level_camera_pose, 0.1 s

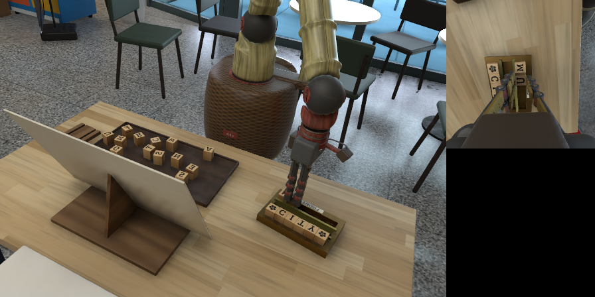R 231 605 662, -1 100 1, 58 0 81, 25. Base. Camera 668, 4 59 81, 100 -7 0
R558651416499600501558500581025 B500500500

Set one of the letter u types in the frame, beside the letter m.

R558653416499600501558500581000
